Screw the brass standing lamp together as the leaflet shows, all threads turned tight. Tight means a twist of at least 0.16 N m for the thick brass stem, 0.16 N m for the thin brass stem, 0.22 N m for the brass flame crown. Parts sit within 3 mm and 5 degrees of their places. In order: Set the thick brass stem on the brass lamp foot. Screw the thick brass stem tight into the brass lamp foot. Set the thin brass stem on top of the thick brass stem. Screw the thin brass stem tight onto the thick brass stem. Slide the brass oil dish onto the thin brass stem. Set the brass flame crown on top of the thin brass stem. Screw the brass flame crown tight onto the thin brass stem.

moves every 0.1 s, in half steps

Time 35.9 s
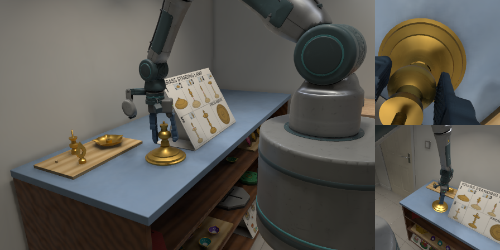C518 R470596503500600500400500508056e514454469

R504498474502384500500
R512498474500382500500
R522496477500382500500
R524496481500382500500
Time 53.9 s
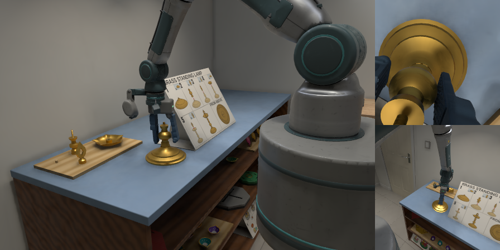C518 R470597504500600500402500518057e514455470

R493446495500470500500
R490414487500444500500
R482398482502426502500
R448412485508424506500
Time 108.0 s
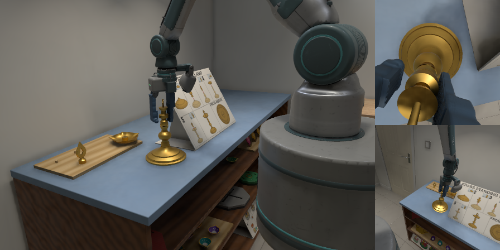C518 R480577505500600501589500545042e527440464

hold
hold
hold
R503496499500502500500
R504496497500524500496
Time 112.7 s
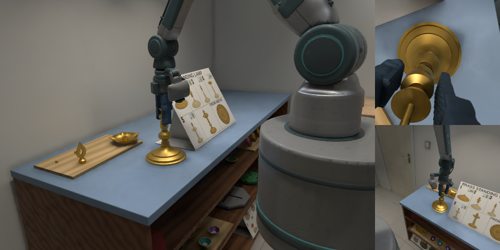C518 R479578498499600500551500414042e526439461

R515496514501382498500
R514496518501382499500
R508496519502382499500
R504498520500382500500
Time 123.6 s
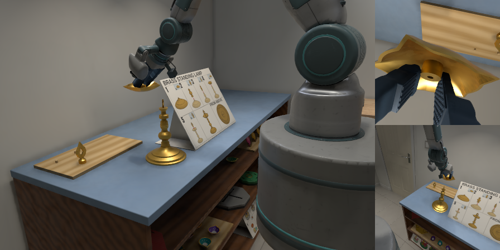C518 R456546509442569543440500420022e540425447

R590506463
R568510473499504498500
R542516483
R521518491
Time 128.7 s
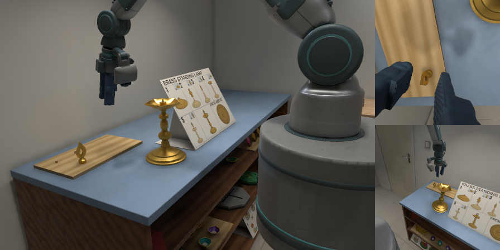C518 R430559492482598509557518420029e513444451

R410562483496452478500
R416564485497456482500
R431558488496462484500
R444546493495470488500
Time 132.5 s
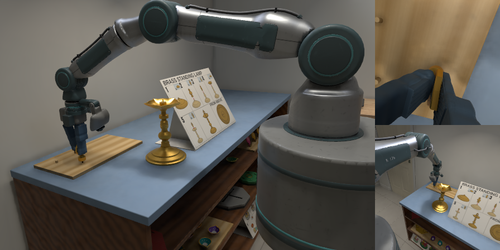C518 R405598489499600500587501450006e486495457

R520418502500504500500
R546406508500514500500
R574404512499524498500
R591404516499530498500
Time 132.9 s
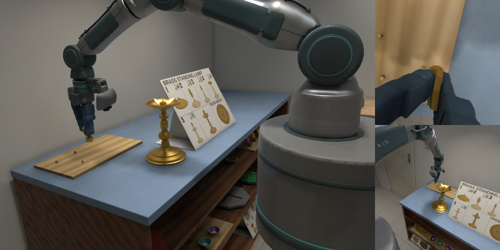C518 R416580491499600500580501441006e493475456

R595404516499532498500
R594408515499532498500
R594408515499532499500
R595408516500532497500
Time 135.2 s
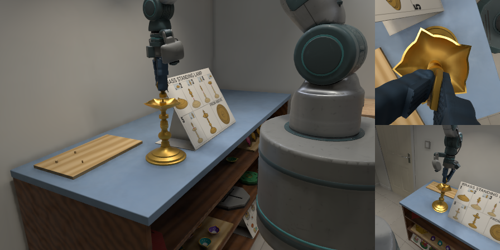C518 R477549502500600500535500406006e537429453

hold
R503498499
R500502500
R499506502
R500508500
R502508501
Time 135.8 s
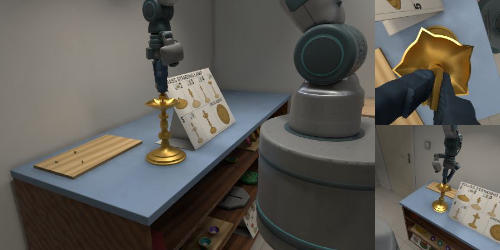C518 R477550502500600500535500406006e536430453

R503506499
R503506499
R501508498
R501506498
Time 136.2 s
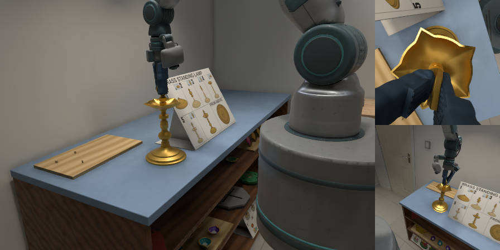C518 R477552502500600500535500406006e535430454

R503496499
hold
hold
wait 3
R503496499500538500500
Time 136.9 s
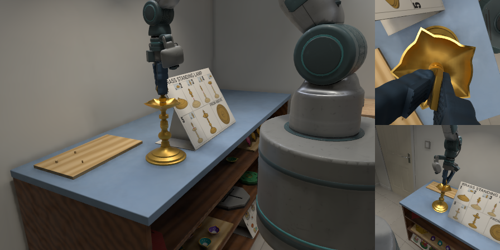C518 R477552502500600500533500406006e536430454

R503496499500576500500
R501496498500600500500
R500496498500610500500
R502496498500616500500
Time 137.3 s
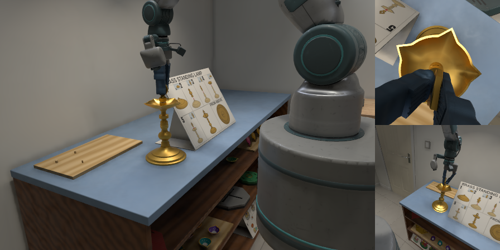C518 R476552502500600500472500404006e535430454

R501496498500618500500
R502496499497618499500
R502496499497618500500
R501496498497618500500
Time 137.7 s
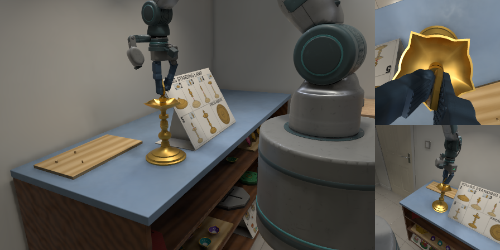C518 R476552503500600501406500465006e535431454

R503496499497618501500
R502496499498620501500
R502496498498620500500
R504496497498618500500
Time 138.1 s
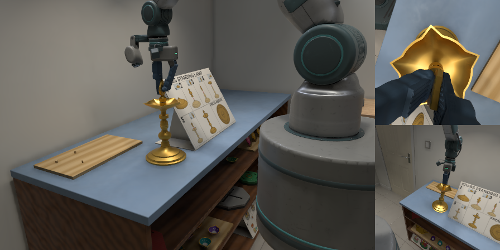C518 R476552504501600500412501547006e535431455

R504496499499618503500
R503496498499618503500
R503496497497618503500
R504496498498618503500
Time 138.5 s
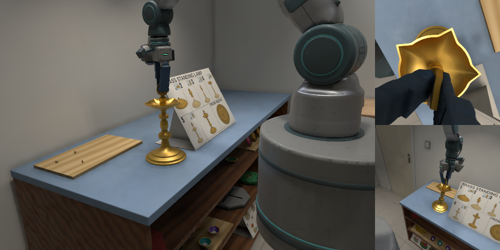C518 R477552504501600500475500597006e535431455

R503496497499616502500
R503496496500608502500
R502496496500592502500
R501496498500558502500
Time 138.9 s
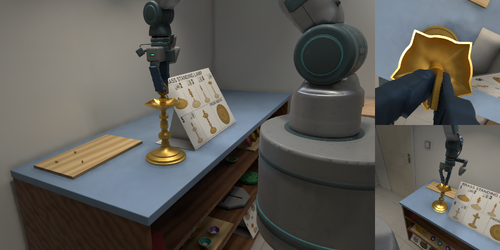C518 R477552504501600500544500590006e535431455

hold
hold
hold
R501498497499502503540
R501498497499502503540
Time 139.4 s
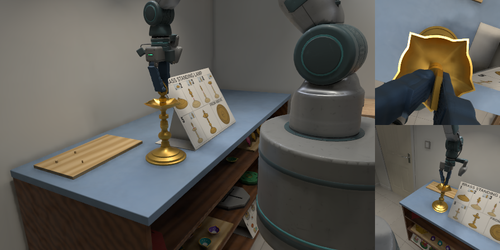C518 R477552504500600499548500587007e535431455

R499498498501502502540
R500498500501498502540
R503498510500474500521
R504498520500446500500
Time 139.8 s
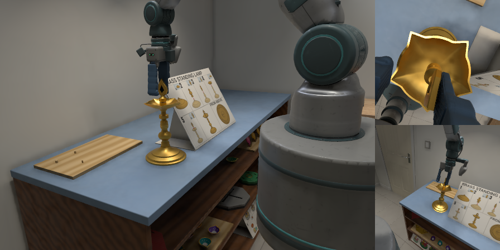C518 R477552504500600500543500590054e535431455

R498498528500414500500
R489498525501394502500
R482498511500386502500
R478498497500384500500
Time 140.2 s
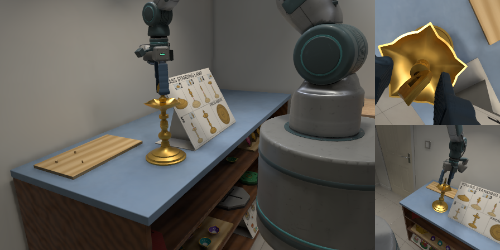C518 R474552509500600499466501594054e534433458

R479496486502384500500
R481496480502384501500
R486496476502384501500
R489498475500384500500
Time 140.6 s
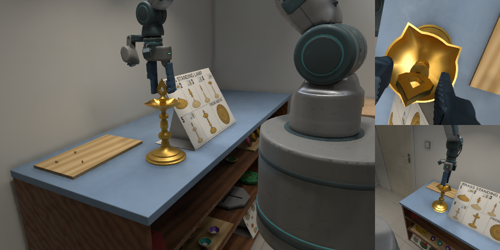C518 R471552505500600500408500538054e532433457

R495498473500384500500
R500498473500384500500
R508496473500384500500
R511498473500384500500
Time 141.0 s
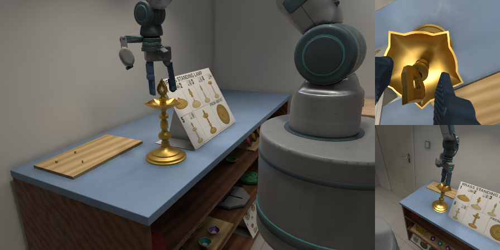C518 R471552500500600500409501458054e532432454

R517498476500384500500
R521498480500384500500
R525496485500384500500
R526498489500384500500
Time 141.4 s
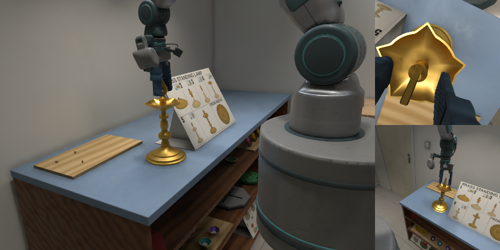C518 R475552496500600500470500405054e535430452

R527498497500384500500
R529498500500384500500
R528498506500384498500
R527498510502384498500
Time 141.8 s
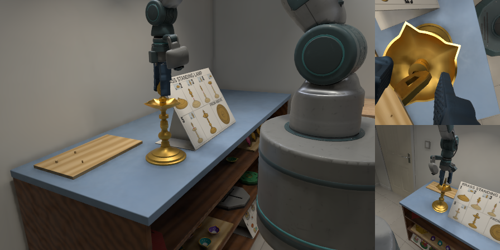C518 R480552497500600500550500413054e538428451

R523496517503384499500
R519496518500384500500
R513498523500384500500
R508498525502382499500
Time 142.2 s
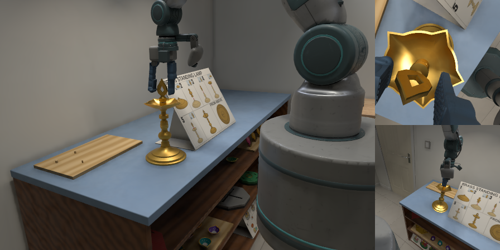C518 R483552501499600499598500478054e539428453

R502498525502382499500
R494498521502386500500
R485498511502404500500
R477498501502424501472
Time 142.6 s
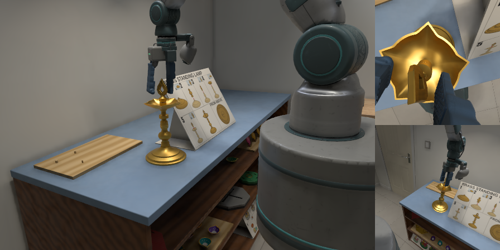C518 R481552505500600500587500550054e538430455

R478498491500456500500
R482498488
R488496489
hold
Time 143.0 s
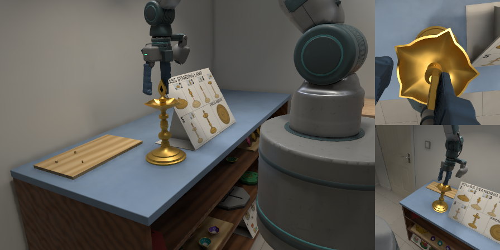C518 R478552504500600500579500561054e536430455

R500498497500500503500
hold
hold
hold
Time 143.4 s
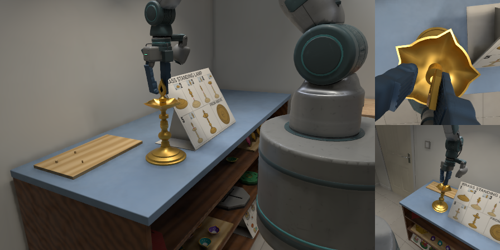C518 R477552504499600500579501561026e536430455

R502498497500500500474
hold
hold
hold
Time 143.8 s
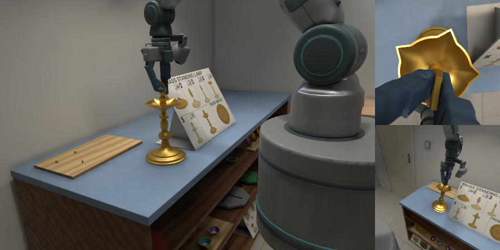C518 R477552503500600500579500561007e536430455

R502498497500520500500
R502498497498556499500
R502498494498590499500
R503500495498610499500
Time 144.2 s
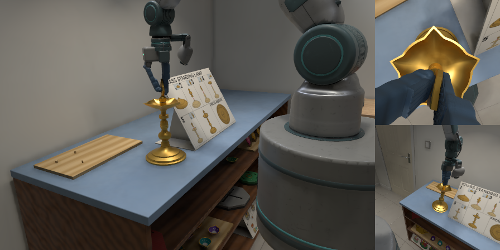C518 R478552503500600500595500530006e536430455

R502500494498618499500
R501498494498620500500
R501498494498622500500
R501498496498622501500
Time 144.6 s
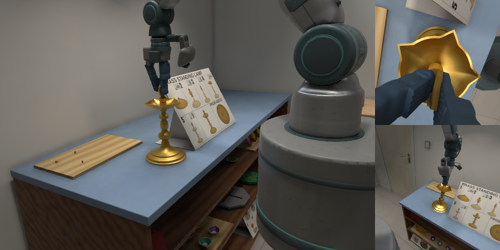C518 R477552502500600500580500439006e535430454

R500498496498622501500
R499498496499622501500
R499498497499622502500
R499500497497620501500
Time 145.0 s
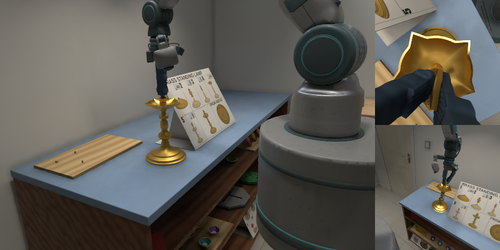C518 R477552502501600500506500400006e535430454

R498498498498620502500
R500498498498622502500
R499498498499622502500
R499498498499622503500
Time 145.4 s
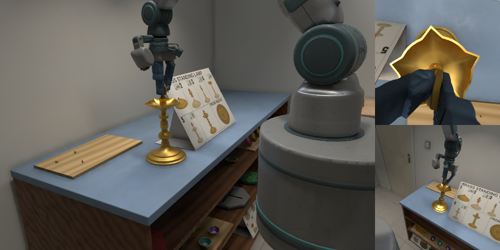C518 R476553502501600500436500423006e535431455

R500498500500622503500
R500498500500622503500
R502498501501622503500
R502498500502622502500
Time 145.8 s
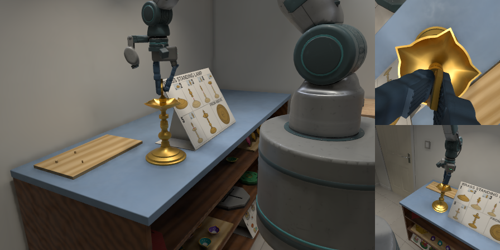C518 R476553503500600500400500499006e535431455

R502498500500622502500
R504498499500622502500
R504498498501622502500
R504500499500622500500
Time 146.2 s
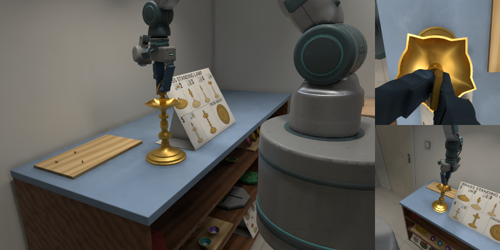C518 R476553504500600500443500582006e535431455

R504500498500622500500
R504498497500622500500
R505498497500616500500
R504498496500606500500
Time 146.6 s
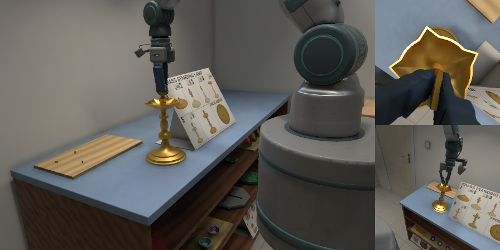C518 R477553504500600500523500597006e535431455

R503498495500578500500
R501498497500538500500
R501498497500510500500
hold
hold
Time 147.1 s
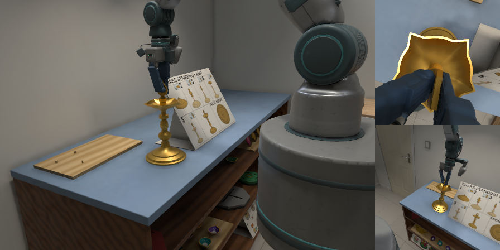C518 R477553504500600500547500588006e535431455

R501498497500500500540
R501498497500502500540
R501498497500502500540
R502498499500498500540
R503498510500474500531
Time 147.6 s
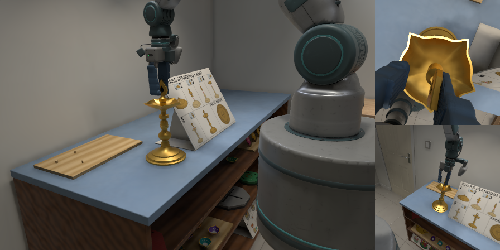C518 R477553504500600500548500588047e535431455

R504498520500446500500
R498498528500416500500
R488498527502396499500
R480498513502386500500
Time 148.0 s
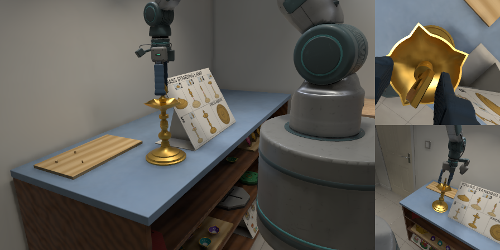C518 R476553509500600500496500600054e534433458

R478498497502384500500
R477496484500382502500
R481498480499382502500
R484498478500384500500
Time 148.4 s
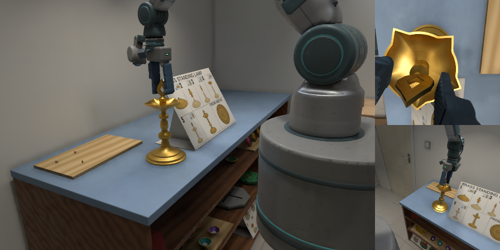C518 R472553507500600500423500564054e532434457

R489498475501384502500
R497498472501384502500
R502498472500384500500
R506496473500384500500
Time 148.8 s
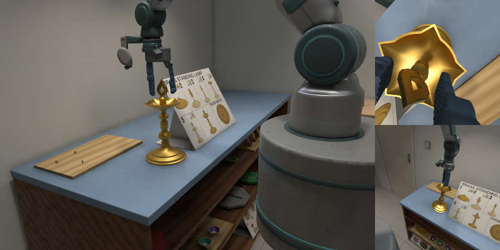C518 R470553502500600500401500487054e532433455

R510496473500384500500
R517498476500384500500
R521498480500384500500
R524496487500384500500
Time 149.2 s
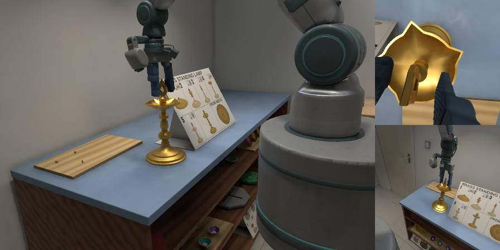C518 R472553498499600500435500424054e534430452

R526498489500384500500
R528498494500384500500
R529498500500384500500
R528496506502384498500
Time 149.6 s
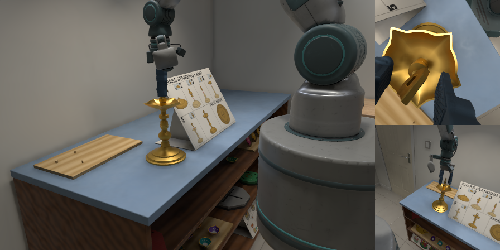C518 R478553496499600499522499402054e537428451

R526498510502384498500
R524498515501384498500
R520498520500384500500
R513498523500384500500
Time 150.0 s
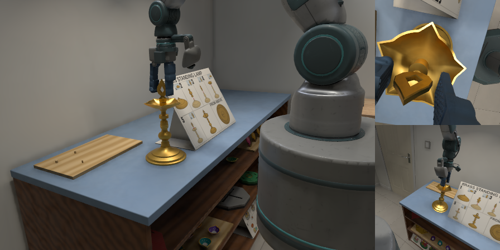C518 R482553499500600499586499450054e539428453

R508498525502384499500
R500498525502384499500
R494498521502386500500
R485498511502402500500
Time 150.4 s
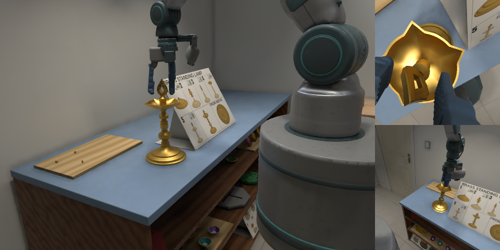C518 R482553505501600499596499529054e538430455

R479496500502424501472
R478498491500456500500
R482498488
R488498489
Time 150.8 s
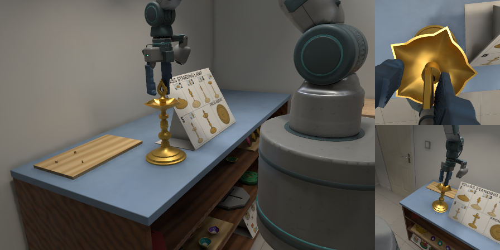C518 R478553504501600500579499562030e535431455

hold
hold
hold
hold
hold
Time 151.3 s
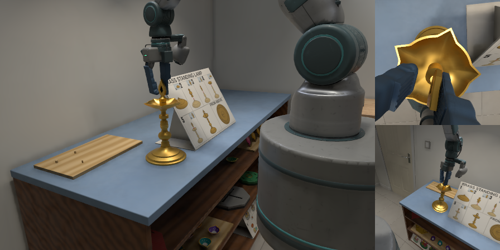C518 R478553503501600500579499561026e535431455

R501498498502500501474
hold
R501498498500500500500
hold
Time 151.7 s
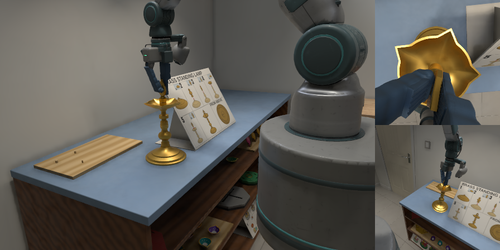C518 R477553503500600500579500561007e535431455

hold
hold
R501498498500520500500
R502498497499556502500
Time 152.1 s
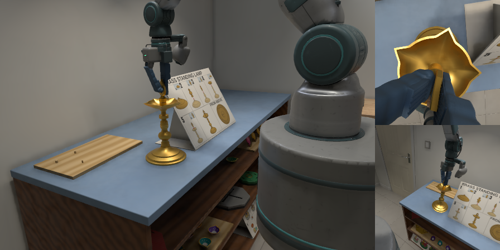C518 R477553503500600500585500553007e535431455

R501498496500590503500
R500498496499610502500
R499498496499618502500
R500498496500620502500
